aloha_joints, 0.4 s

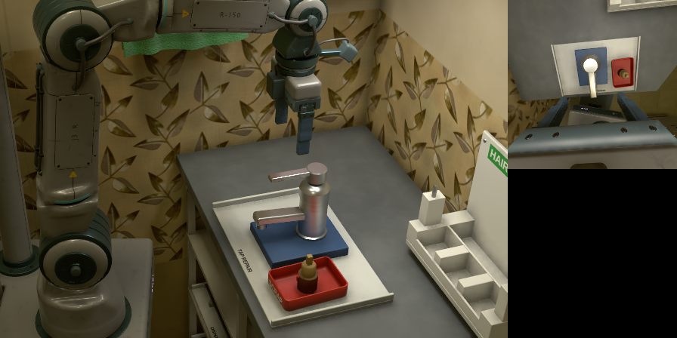R joints -7 -1 12 100 1 81 3, 420 129 1098, 0 1 -100, 28 -96 -1, 90. Torso joints 410. Camera 268 -1086 1853, 6 82 -56, 100 -5 3
[-0.120, -0.019, 0.215, 1.753, 0.011, 1.407, 0.054, 0.82, 0.410]

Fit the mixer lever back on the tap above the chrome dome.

[-0.119, -0.063, 0.212, 1.779, 0.020, 1.428, 0.047, 0.82, 0.410]
